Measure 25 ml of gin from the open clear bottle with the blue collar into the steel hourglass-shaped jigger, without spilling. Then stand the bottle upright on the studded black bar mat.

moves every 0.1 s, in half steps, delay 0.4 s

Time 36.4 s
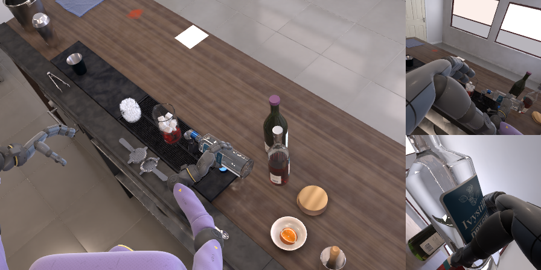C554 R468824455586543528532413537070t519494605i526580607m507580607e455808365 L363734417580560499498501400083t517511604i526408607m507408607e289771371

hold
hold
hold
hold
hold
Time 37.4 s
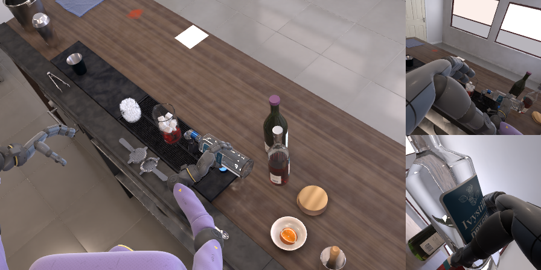C554 R468824455586543528532413537070t519494605i526580607m507580607e455808365 L363734417580560499498501400083t517511604i526408607m507408607e289771371

hold
hold
hold
hold
hold
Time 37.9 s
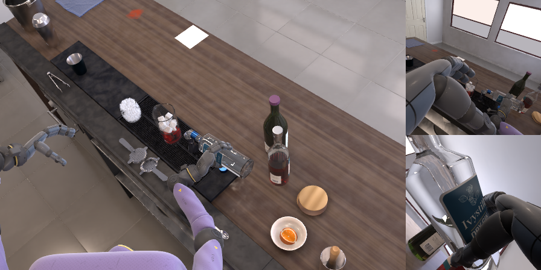C554 R468824455586543528532413537070t519494605i526580607m507580607e455808365 L363734417580560499498501400083t517511604i526408607m507408607e289771371

R500494496503500501500
R500496496
R500496496504500503500
R500498496
R500500496502500504500
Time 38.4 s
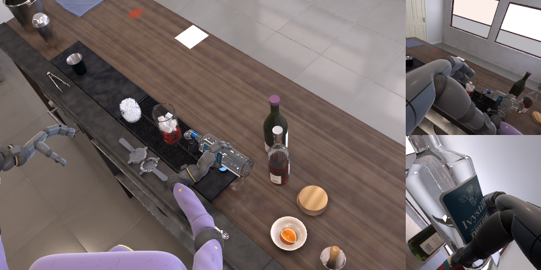C554 R468824455586543528532412536070t519494605i526580607m507580607e455808365 L363734417580560499498501400083t517511604i526408607m507408607e289771371

R500500496504498505500
R497500495504498505500
R499500494504500505500
R500502496504500505500
R500502496504500505500
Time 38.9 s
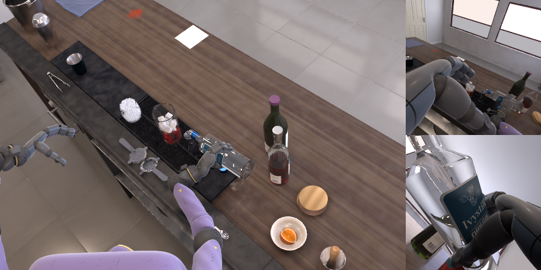C554 R468825455585544529534413535070t519494605i526580607m507580607e455808365 L363734417580560499498501400083t517511604i526408607m507408607e289771371

hold
hold
hold
hold
hold
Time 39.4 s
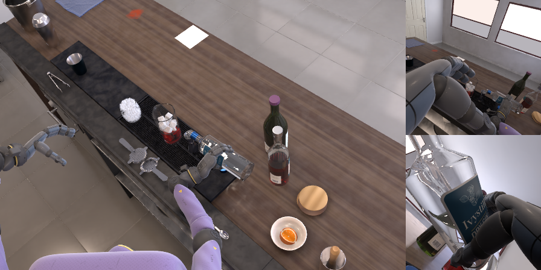C554 R468827455583547531537413532070t519494605i526580607m507580607e454809365 L363734417580560499498501400083t517511604i526408607m507408607e289771371

hold
Rt500534501
hold
hold
hold
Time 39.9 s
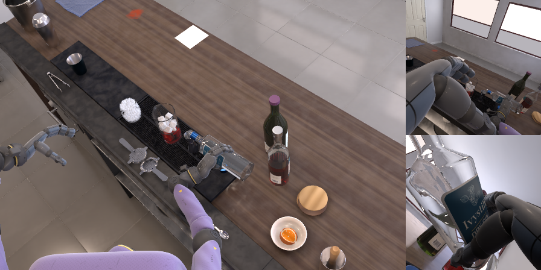C554 R468827455583547531537413532070t519494605i526580607m507580607e454809365 L363734417580560499498501400083t517511604i526408607m507408607e289771371

hold
hold
hold
hold
Rt503533501
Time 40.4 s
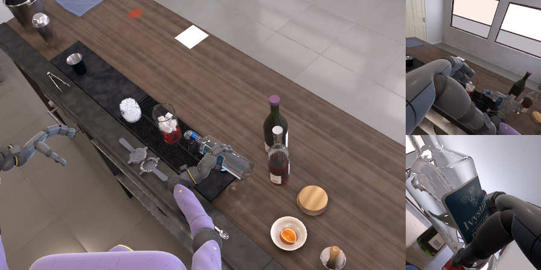C554 R468827455583547531537413532070t518494605i526580607m507580607e454809365 L363734417580560499498501400083t517511604i526408607m507408607e289771371

hold
hold
hold
hold
hold
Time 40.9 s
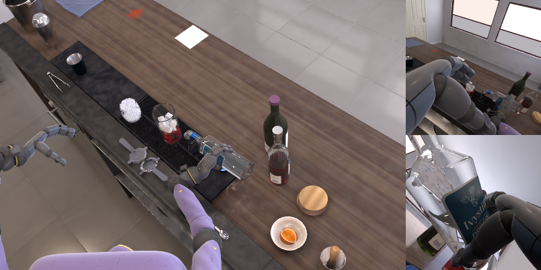C554 R468827455583547531537413532070t518494605i526580607m507580607e454809365 L363734417580560499498501400083t517511604i526408607m507408607e289771371

hold
hold
hold
hold
R500490496504500503500
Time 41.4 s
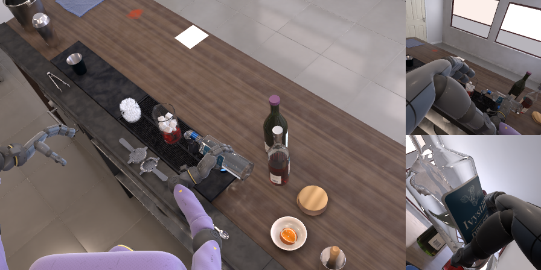C554 R468827455583547531537413532070t519494605i526580607m507580607e454809365 L363734417580560499498501400083t517511604i526408607m507408607e289771371

R500486496506500508500
R497482495511500515500
R494478496516500519500
R491474495518498523500
R488470497517496525500
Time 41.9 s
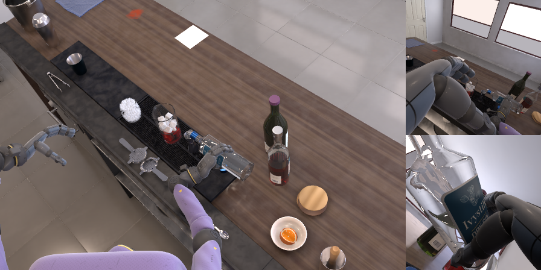C554 R468827455582548532539413530070t519494605i526580607m507580607e454809365 L363734417580560499498501400083t517511604i526408607m507408607e289771371

R485468496517496527500
R479464499519496526500
R475466499519496526500
R473466500518494529500e498496505
R473470500519494531500
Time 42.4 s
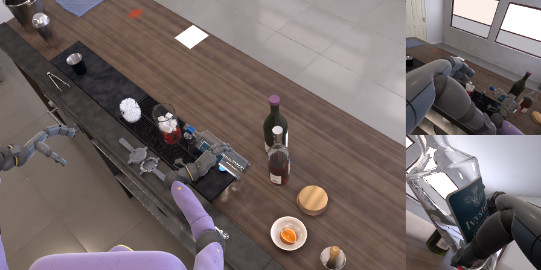C554 R465822455570558541556419519070t519494605i526580607m507580607e456810364 L363734417580560499498501400083t517511604i526408607m507408607e289771371

R474472501519494531500
R471478500518494529500
R471478500520494528500t500536500i500477497
R471482500521494530500
R471484499519492531500
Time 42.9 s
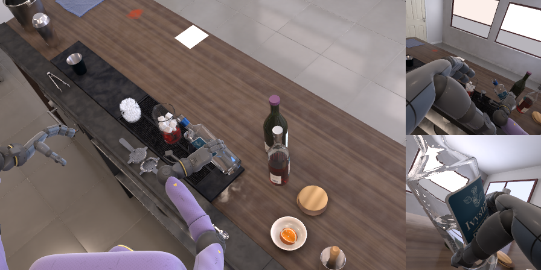C554 R458816456550567555576435509070t518494605i526580607m507580607e457811363 L363734417580560499498501400083t517511604i526408607m507408607e289772371

R471490499518492529500
R471492500520494528500e499500498
R471494500520494528500e507498501
R473498500520492528500e503504496
R472506498518492529500e496510491
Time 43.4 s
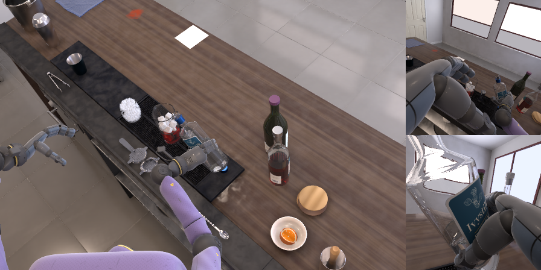C554 R449812458525566571592461505069t513496605i526581607m507581607e453813361 L363734417580560499498501400083t517511604i526408607m507408607e289771371

R471510496517494527500e492512488
R472522498516494524500t507534500i500475496m500486499e500510491
R477534498515494522500e508508494
R488536497511496513500e508506494
R496526495505498506500
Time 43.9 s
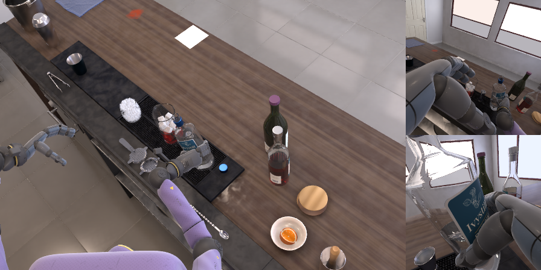C554 R440814459503556583599486506069t512496605i526581607m507581607e453815359 L363734417580560499498501400083t517511604i526408607m507408607e289772371

R499512494
hold
Rt508533500
hold
R501492497
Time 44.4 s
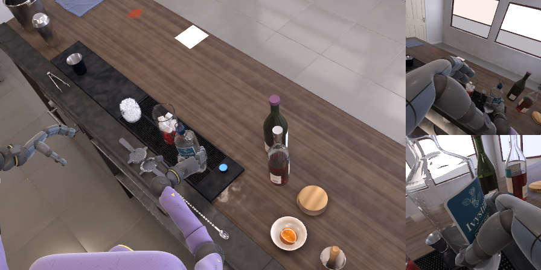C554 R436823459494550587600496509069t513497605i526581607m507581607e455818357 L363734417580560499498501400083t517511604i526408607m507408607e289771371

hold
hold
hold
R505496496501500502500
R506500495500500504500
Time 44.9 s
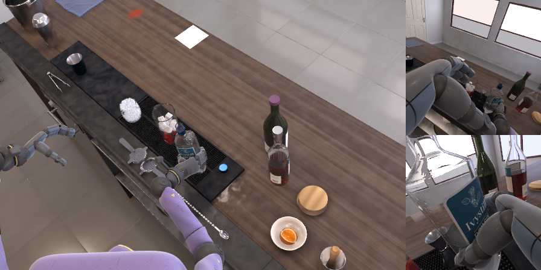C554 R436823459494550586600496509069t514497605i526581607m507581607e454818357 L362734417580560499498501400083t517511604i526408607m507408607e289771371

R506502495500500504500
R505502496500500504500
R503504496
R503504496
R500504496
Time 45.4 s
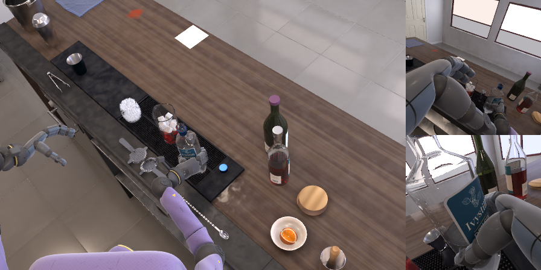C554 R437825459493550586600499509069t514497605i526581607m507581607e455818356 L362734417580560499498501400083t517511604i526408607m507408607e289771371

R500504496
R500508496
R500492496
hold
hold
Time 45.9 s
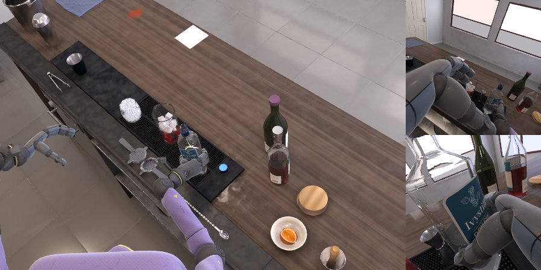C554 R437827459493550586600500509069t516497606i526582607m507582607e455819356 L362734416580560499498501400083t517511604i526408607m507408607e289771371

hold
hold
hold
R501496497t502516502i500487500m500492500
Rt501500500i500501500m500501500
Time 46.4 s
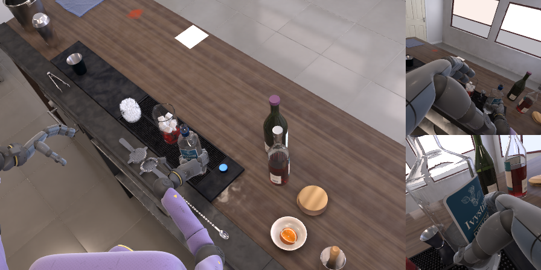C554 R437827459492550586600500509069t516497606i526582607m507582607e455819356 L362734417580560499498501400083t517511604i526408607m507408607e289771371

Rt500498500i500502500m500502500
Rt500496500i500504500m500504500
Rt501494499i500508500m500507500
Rt502494499i500509500
Rt503495499i500506500m500505500
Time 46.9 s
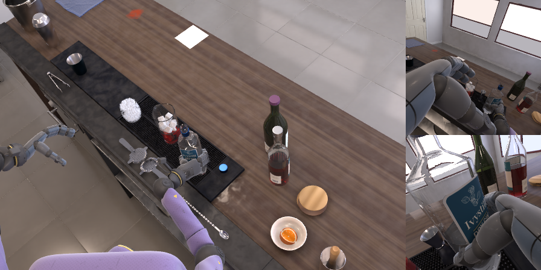C554 R437827459492550586600500509073t515496605i526584607m507584607e455819356 L362734416580560499498501400083t517511604i526408607m507408607e289771371

Rt501498500i500502500
R504496489
R504492476
R507486463496500502500
R509478454494500501500
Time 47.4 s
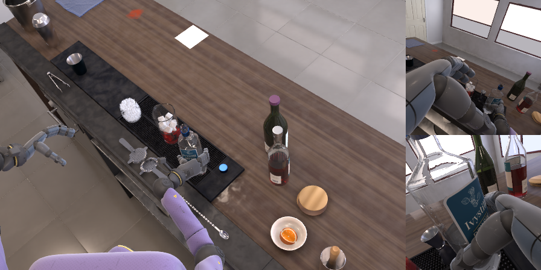C554 R437826459492550586600500509083t517488604i526592607m507592607e455818356 L362734416580560499498501400083t517511604i526408607m507408607e289771371

R508466447488500499500e523508491
R507456446484500499500e531496505
R507448450479500499500e521488512
R507444454475500499500e504484518
R504450463477500498500
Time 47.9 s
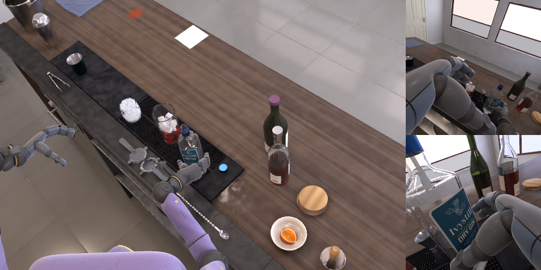C554 R438822450492554584600500509083t517488604i526592607m507592607e459822352 L362734416580559499498501400083t517511604i526408607m507408607e289772371

R501462475484500499500
R500476487491500500500
R501490493496500500500
hold
hold
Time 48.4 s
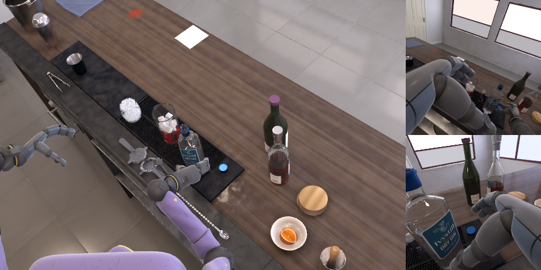C554 R440810439493569572600500509083t517488604i526592607m507592607e461819355 L362734416580560499498501400083t517511604i526408607m507408607e289772371

hold
hold
R502498499
R503498501
hold
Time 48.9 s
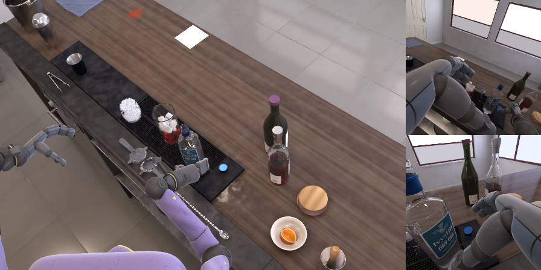C554 R440809438493571570600500509083t517488604i526592607m507592607e460819356 L362734416580560499498501400083t517511604i526408607m507408607e289771371

hold
hold
hold
hold
hold
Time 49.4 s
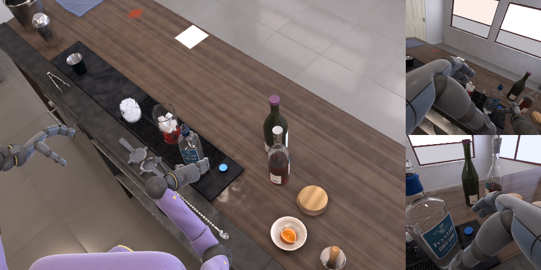C554 R440809439493571571600500509083t517488604i526592607m507592607e460818356 L362734416580560499498501400083t517511604i526408607m507408607e289771371

hold
hold
hold
hold
hold
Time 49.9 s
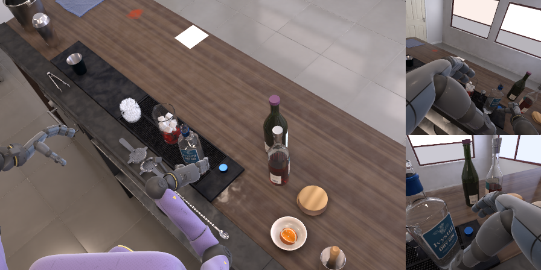C554 R440809439493571571600500509083t517488604i526592607m507592607e460818356 L362734416580560499498501400083t517511604i526408607m507408607e289771371

hold
hold
hold
hold
hold
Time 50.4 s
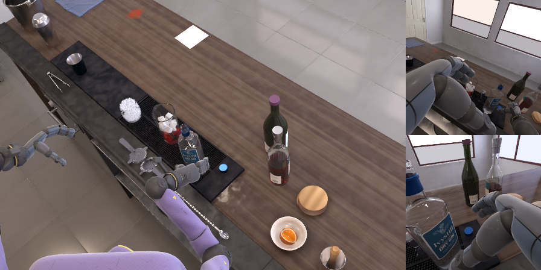C554 R440809439493571571600500509083t517488604i526592607m507592607e460818356 L362734416580560499498501400083t517511604i526408607m507408607e289771371

hold
hold
hold
hold
hold
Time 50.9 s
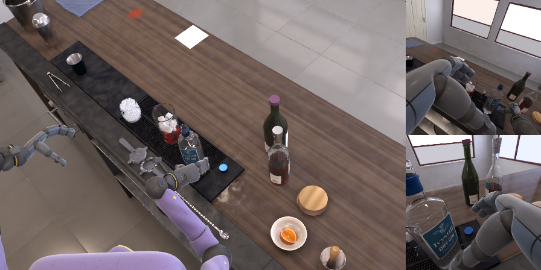C554 R440809439493571571600500509083t517488604i526592607m507592607e460818356 L362734416580560499498501400083t517511604i526408607m507408607e289771371

hold
hold
hold
hold
hold
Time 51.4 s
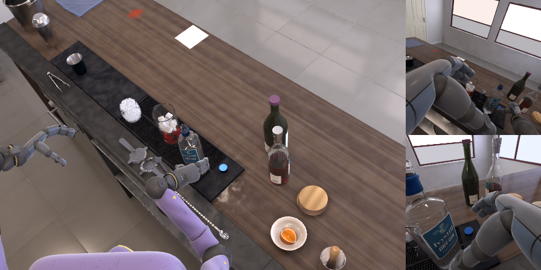C554 R440809439493571571600500509083t517488604i526592607m507592607e460818356 L362734416580560499498501400083t517511604i526408607m507408607e289771371

hold
hold
hold
hold
hold
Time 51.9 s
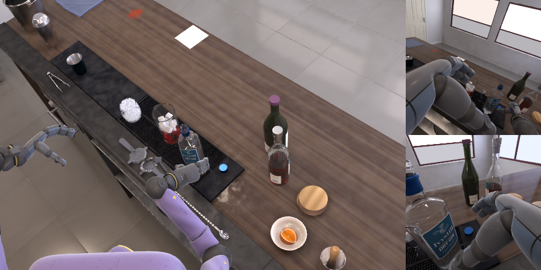C554 R440809439493571571600500509083t517488604i526592607m507592607e460818356 L362734416580560499498501400083t517511604i526408607m507408607e289771371

hold
hold
hold
hold
hold
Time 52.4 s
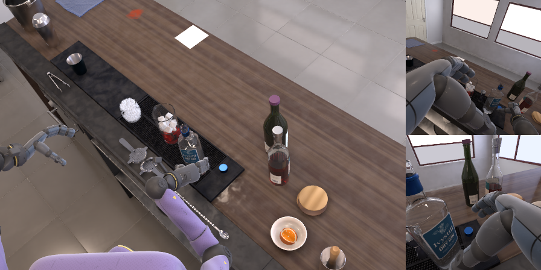C554 R440809439493571571600500509083t517488604i526592607m507592607e460818356 L362734416580560499498501400083t517511604i526408607m507408607e289771371

hold
hold
hold
hold
hold
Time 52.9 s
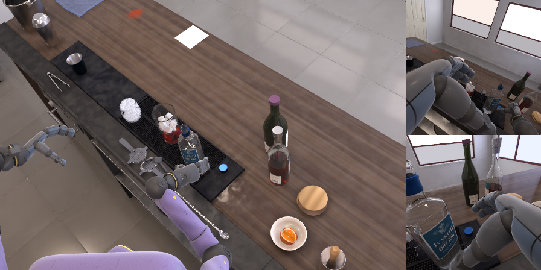C554 R440809439493571571600500509083t517488604i526592607m507592607e460818356 L362734416580560499498501400083t517511604i526408607m507408607e289771371

hold
hold
hold
hold
hold
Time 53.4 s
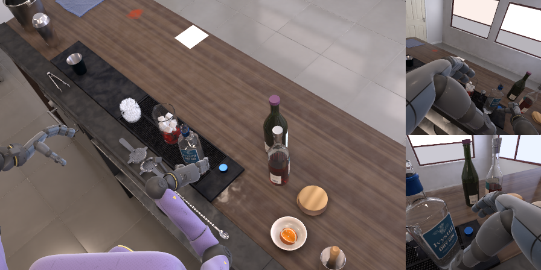C554 R440809439493571571600500509083t517488604i526592607m507592607e460818356 L362734416580560499498501400083t517511604i526408607m507408607e289771371

hold
hold
hold
hold
hold
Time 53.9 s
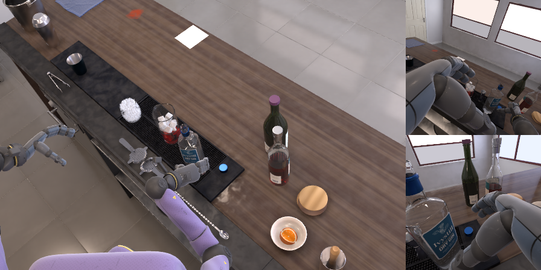C554 R440809439493571571600500509083t517488604i526592607m507592607e460818356 L362734416580560499498501400083t517511604i526408607m507408607e289771371

hold
hold
hold
hold
hold
